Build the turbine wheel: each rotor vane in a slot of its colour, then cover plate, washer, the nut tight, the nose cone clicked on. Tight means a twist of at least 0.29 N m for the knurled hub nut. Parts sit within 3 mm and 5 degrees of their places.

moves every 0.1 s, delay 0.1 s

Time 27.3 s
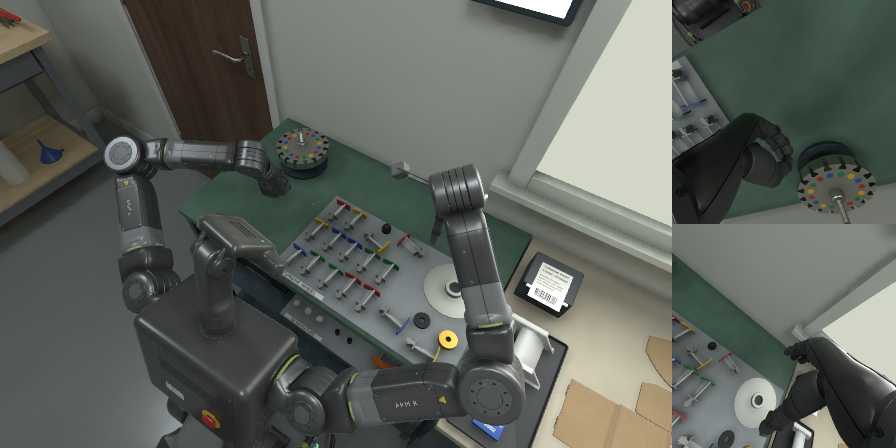C554 R555660368500600500552500585096t515488623i521606624m504606625r487607622l472604602e558660287 L457708442527550582509414549000t517457620i523444623m506444623r490459564l478461558e374666420

L513496437473468495500t499507502r500500501l500500501
L512497438473469491500
L510499438474469488500m500499500e504498499
L509504441477470486500e495499499
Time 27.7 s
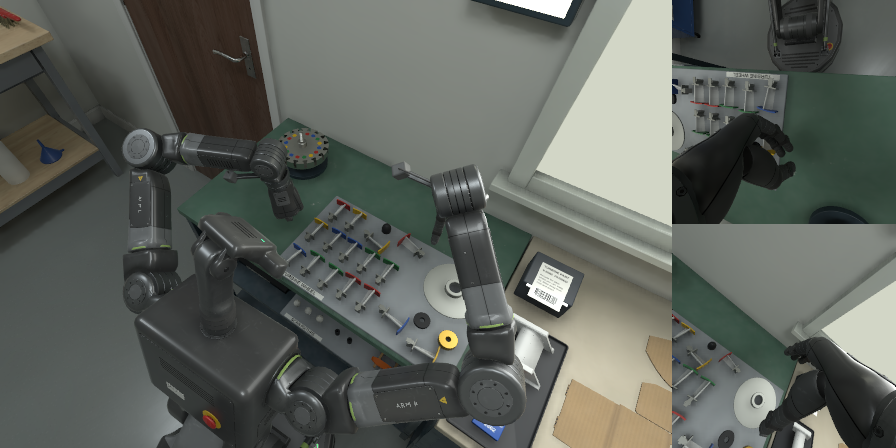C554 R555660368500600500552500585096t515488623i521606624m504606625r487607622l472604602e558660287 L462708415497578562475439575014t515467624i524439625m506438626r490460566l478461560e386661420

L508512446481473486500e491503501
L506521459486480488500e491507503
L503526472490486491500e493509504
L501524486494492494500e495509504
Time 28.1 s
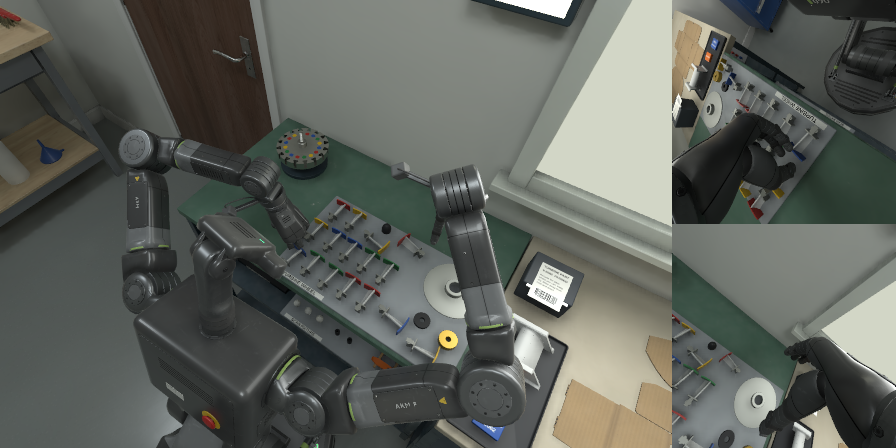C554 R555660368500600500552500585096t515488623i521606624m504606625r487607622l472604602e558660287 L466713392494592538438467571015t515468624i524438625m506438625r490460566l478461560e384661419

L500518494
L499509498
hold
L499499500
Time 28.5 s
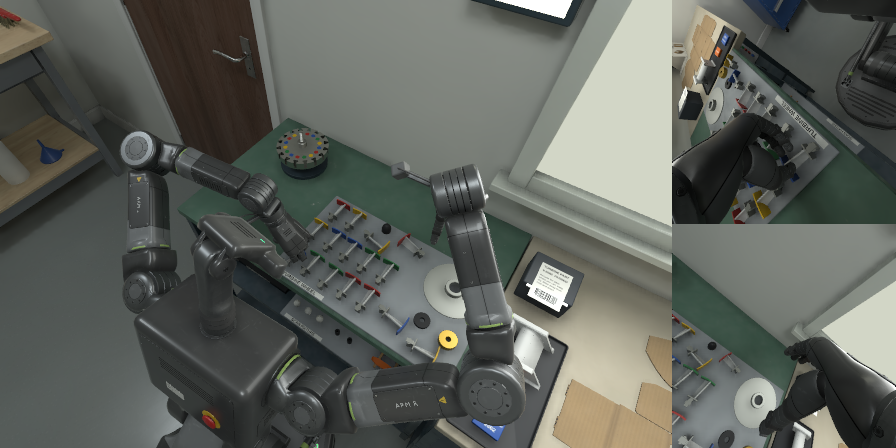C554 R555660368500600500552500585096t515488623i521606624m504606625r487607622l472604602e558660287 L467721388496595532432474568015t515468624i524438625m506438625r490460566l478461560e383664421

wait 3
L499499500
L499500500
hold
hold
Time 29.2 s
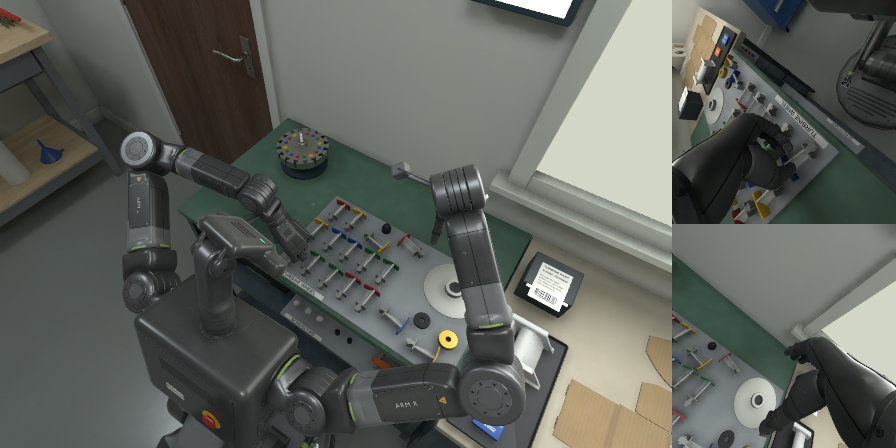C554 R555660368500600500552500585096t515488623i521606624m504606625r487607622l472604602e558660287 L467722388496595532432474568015t515468624i524438625m506438625r490460566l478461560e383664421

hold
L499504500
L499510501500499500500
L499514501
L498515500
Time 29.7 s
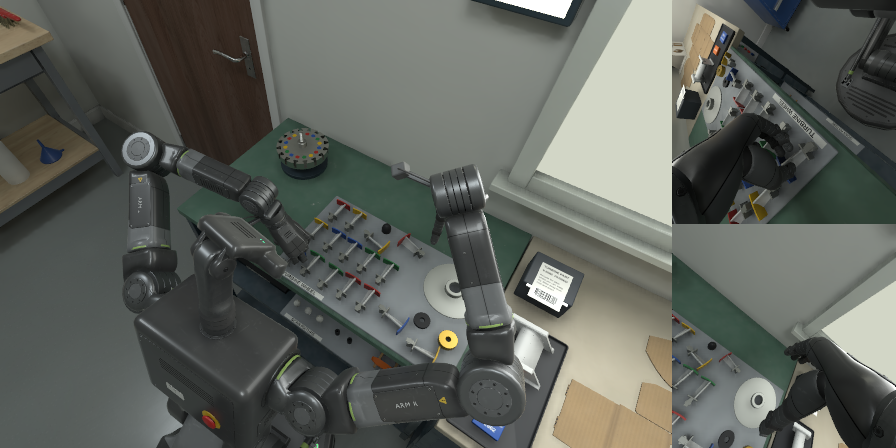C554 R555660368500600500552500585096t515488623i521606624m504606625r487607622l472604602e558660287 L467725388496595532431474568015t515468624i524438625m506438625r490460566l478461560e383665421

L498512499
L499508499t500498500i500503500m500503500
Lt500495500i500505500m500505500
L499501500500501500500i500505500m500505500
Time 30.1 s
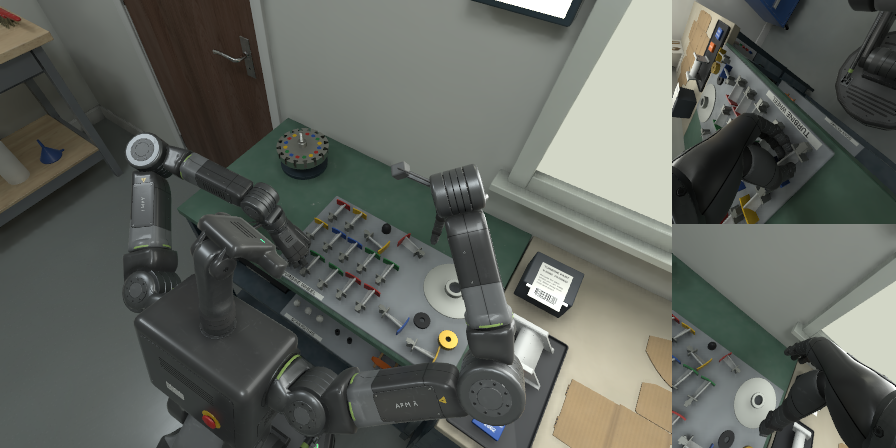C554 R555660368500600500552500585096t515488623i521606624m504606625r487607622l472604602e558660287 L467729388496595532431474568012t515467624i524440625m506440625r490460566l478461560e384668422

L499499500t500496500i500505500m500505500
L499499500500499499500t500496500i500505500m500505500
Lt500496500i500506500m500501500
Lt500497499i499502499m500502499
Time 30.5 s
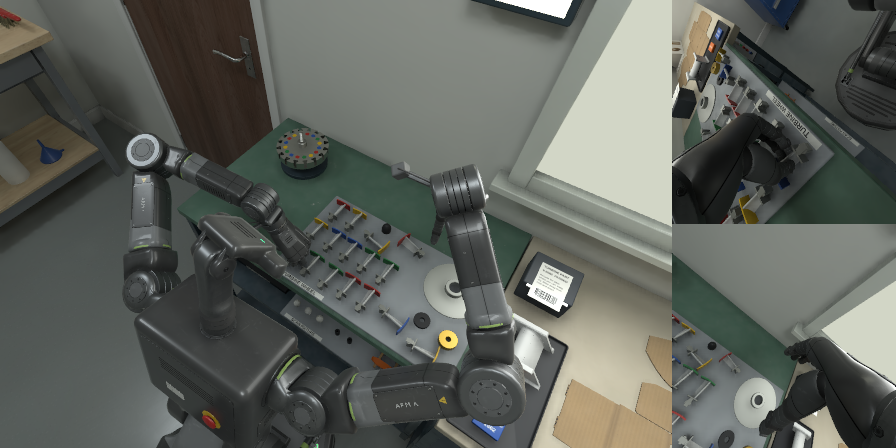C554 R555660368500600500552500585096t515488623i521606624m504606625r487607622l472604602e558660287 L467730388497595532431475568003t515463625i524445626m506445626r490460566l478461560e384668423

Lt501491496i498504497m500504497r500500498l501500498
Lt502485494i498506496m499507496r500500497
Lt502485494l501500497
Li499507498m499507497r500500497
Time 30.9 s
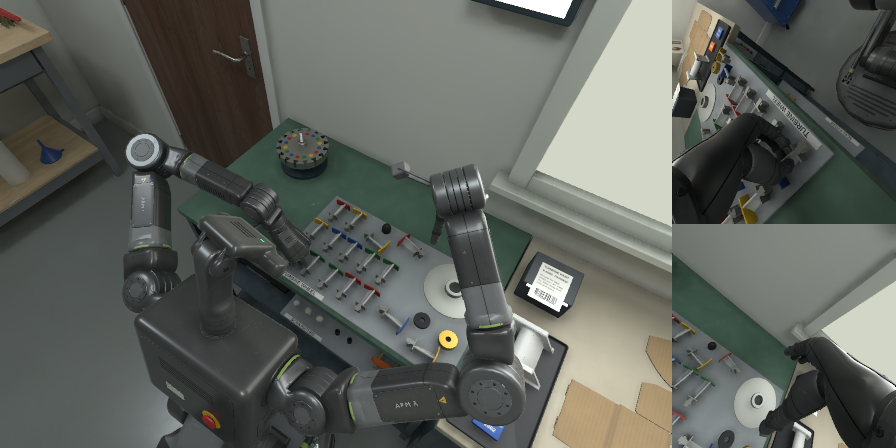C554 R555660368500600500552500585096t515488623i521606624m504606625r487607622l472604602e558660287 L467730388497595532431475568001t515462624i524445625m506445625r490460564l479461558e384668423

L499497499r500500497l501500497
L499491499t501487495i498508497r500500497
L499483500r500500497l500500498e498492496
L498473505501498500500r500499497l500500498e495489494
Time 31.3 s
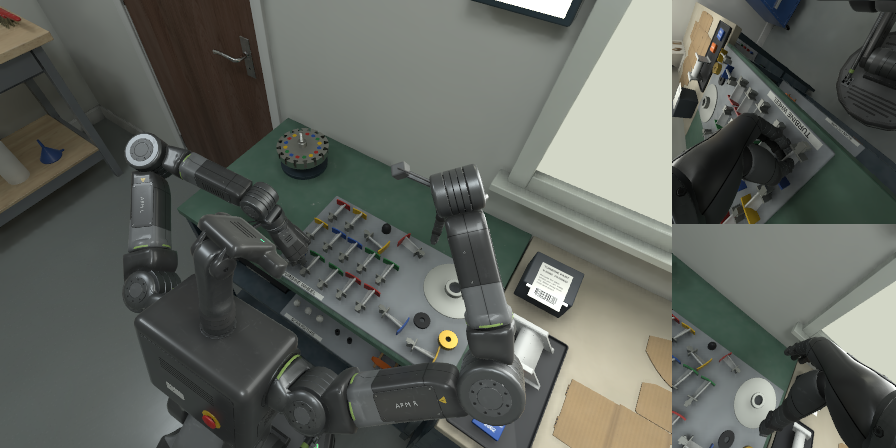C554 R555660368500600500552500585096t515488623i521606624m504606625r487607622l472604602e558660287 L467728388497595532431475568001t515462624i524446625m506445625r490460560l479461555e384668422

L497464511501494500500e491488493
L494461525500486500500r500499498l500499498e483489492
L492461540500478500500
L489469553500471501500
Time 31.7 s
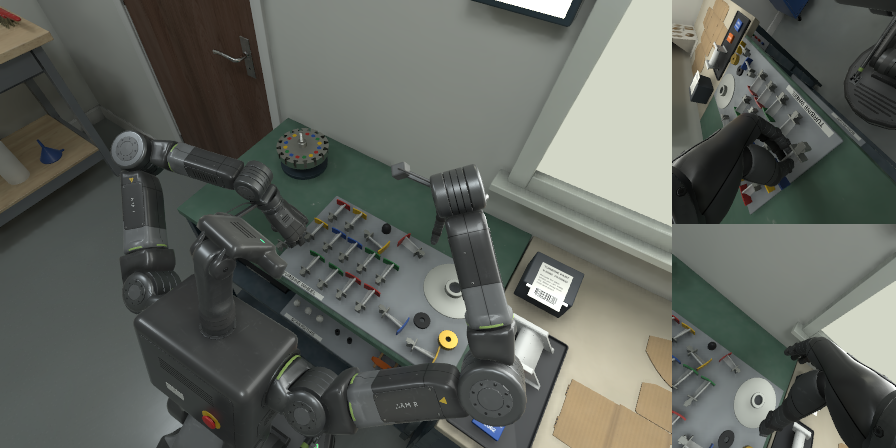C554 R555660368500600500552500585096t515488623i521606624m504606625r487607622l472604602e558660287 L465713396492594532422474557001t515462624i523446625m506446625r490459558l479460552e379663419

L488478560500467500500r499499499l500499499
L487488565500465500500e485499495
L487495565501464500500e491498496
L487499565501464501500r500499499l500499499e497498498
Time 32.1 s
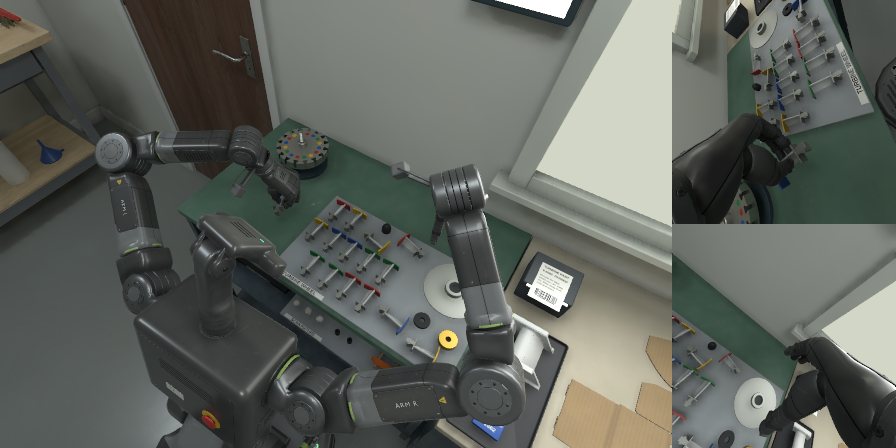C554 R555660368500600500552500585096t515488623i521606624m504606625r487607622l472604602e558660287 L459706421478595523404474515001t515462624i523446625m506446625r490458557l478459551e371662417

L487499565501465501500
L487499566501464500500
L487499566501465500500
L486500566501465501500e519498504
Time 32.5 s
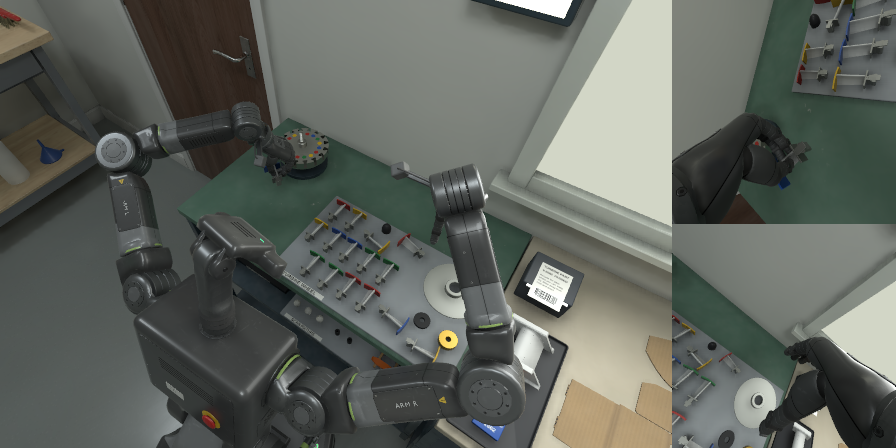C554 R555660368500600500552500585096t515488623i521606624m504606625r487607622l472604602e558660287 L453705449469595509410474464001t515462624i523446625m506446625r490457556l478458551e371662417

L486500566501465501500e525497504
L487499565502464500500e531500506
L487499564502465500500e537504507
L488499557501469501500e543506506
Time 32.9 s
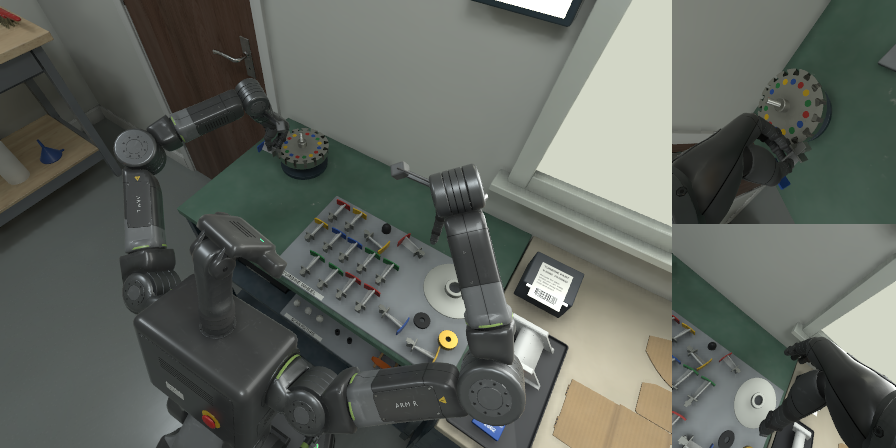C554 R555660368500600500552500585096t515488623i521606624m504606625r487607622l472604602e558660287 L447706476469595492440473425001t515462624i523446625m506446625r490457556l478458551e380661419

L490500548501474501500
L493502533501482501500
L496504518502490500500
L498507507
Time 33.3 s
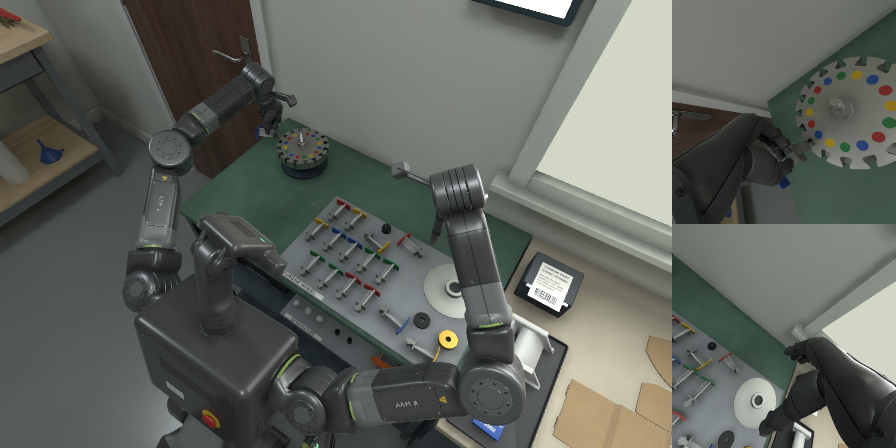C554 R555660368500600500552500585096t515488623i521606624m504606625r487607622l472604602e558660287 L443706494472594481468472409001t515462624i523446625m506446625r490457556l478458551e397665422

L499509501501499500500
L500506499
hold
hold
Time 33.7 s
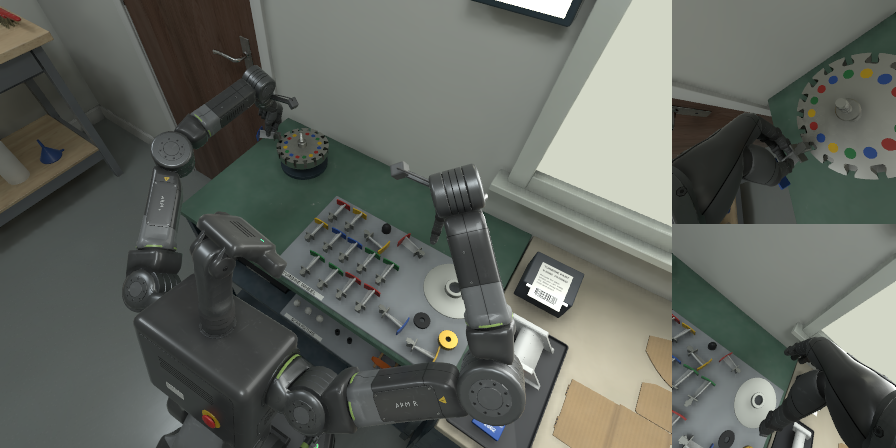C554 R554660368500600500552500585096t515488623i521606624m504606625r487607622l472604602e558660287 L443709495473594482470474408001t515462624i523446625m506446625r490457556l478458551e397667422

hold
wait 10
L500501497500500502500
L501503497500500503500
L501503498
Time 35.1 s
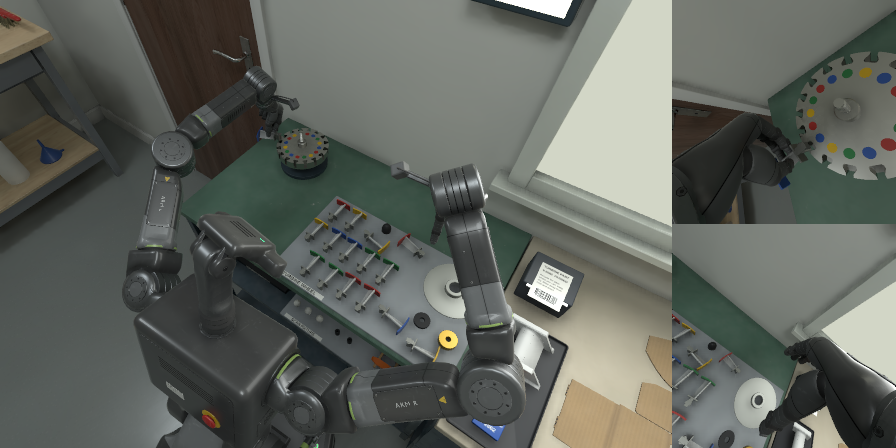C554 R554660368500600500552500585096t515488623i521606624m504606625r487607622l472604602e558660287 L443710494471594482470473408001t515462624i523446625m506446625r490457556l478458551e398667422

L500501499
L499501499
L499501499
L499501499t500487496
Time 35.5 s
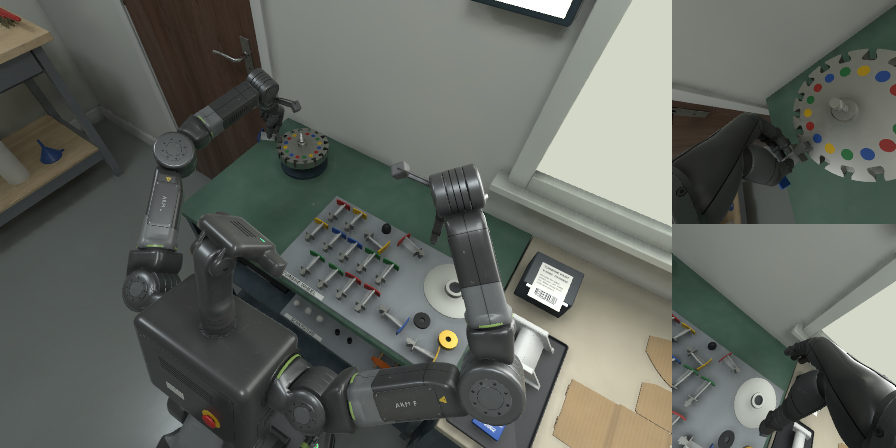C554 R555660368500600500552500585096t515488623i521606624m504606625r487607622l472604602e558660287 L444711494470594482471473408001t515462624i523446625m506446625r490457556l478458551e398667423

L499501499
L499501498
hold
L500500499
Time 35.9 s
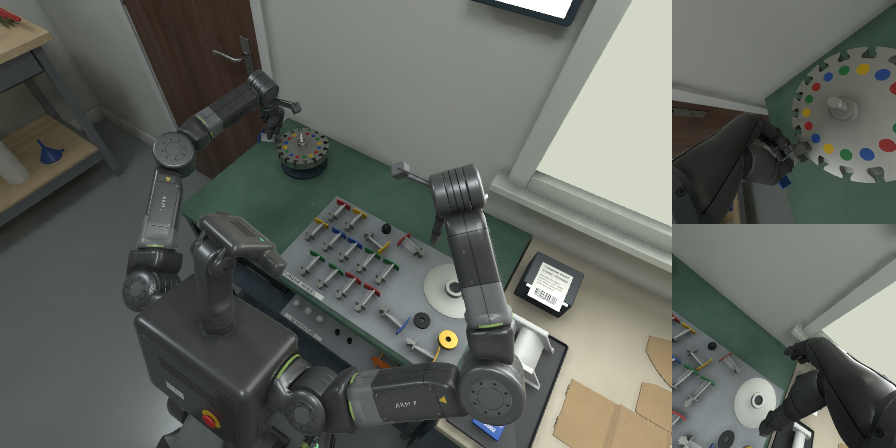C554 R555660368500600500552500585096t515488623i521606624m504606625r487607622l472604602e558660287 L444712494470594482470473408001t514462624i523446625m506445625r490457556l478458551e398668423

L500501499
hold
hold
hold
L499501499499500500500
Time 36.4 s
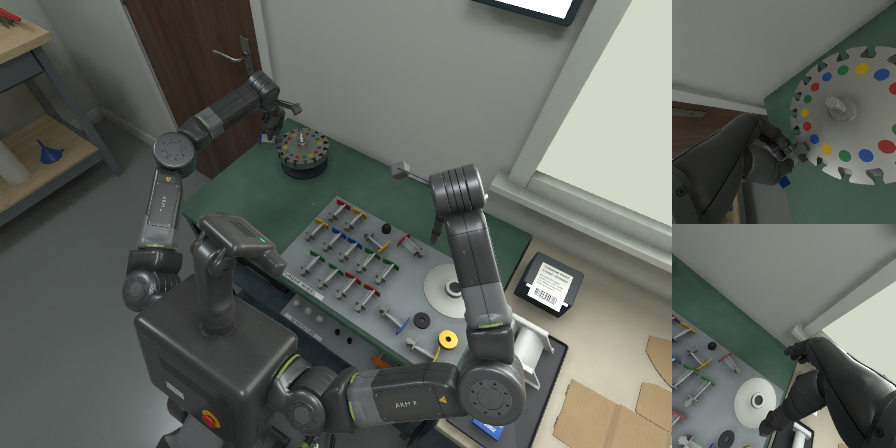C554 R555660368500600500552500585096t515488623i521606624m504606625r487607622l472604602e558660287 L444713494470594482471473408001t514462624i523446625m506445625r490457556l478458551e398668423

L499503499499499501500
L500506499499499502500
L500508499499499502500
L500508499
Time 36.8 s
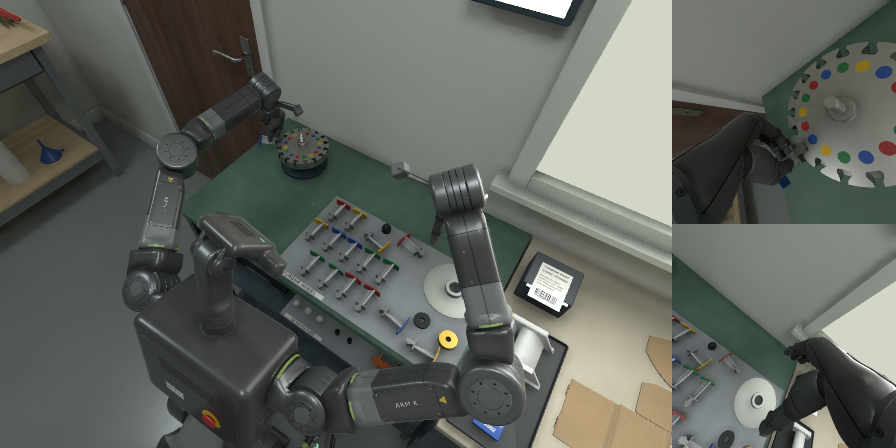C554 R555660368500600500552500585096t515488623i521606624m504606625r487607622l472604602e558660287 L444715494469593480472471409001t514462624i523446625m506445625r490457556l478458551e399669423

L500505499499499501500t501490496i499505498m500505497
Lt500496499i500502499m500502499
L499500499500501500500t500501500i500499500m500499500
Lt500501500i500498500m500499500
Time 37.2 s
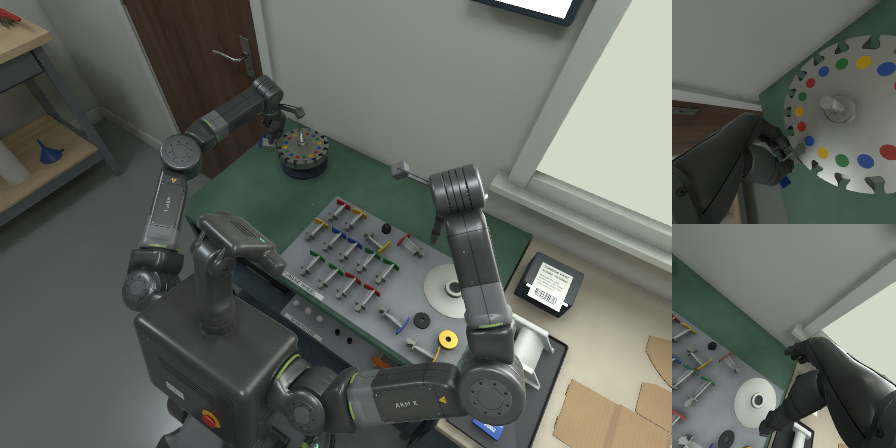C554 R555660368500600500552500585096t515488623i521606624m504606625r487607622l472604602e558660287 L444718494468592478473469409002t514463624i524446625m506445625r490457556l478458551e400670424

L499499499500500500500t500502500i500498500m500498500
Lt500502500i500497500m500498500
Lt500504500i500495500m500495500r500501502l500501501
Lt501503500r500503503
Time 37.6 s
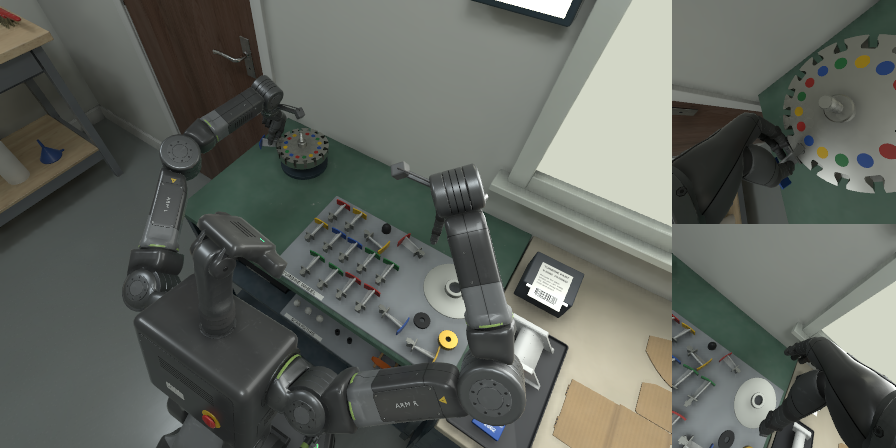C554 R555660368500600500552500585096t515488623i521606624m504606625r487607622l472604602e558660287 L444718494468592479473469409007t514465624i524443625m506442625r490457556l478458551e400670424

Li500497500r500502506l500501504
L499497499r500501504l501503505
L499492499r500500503l501501506
L499484498t500501500r500500502
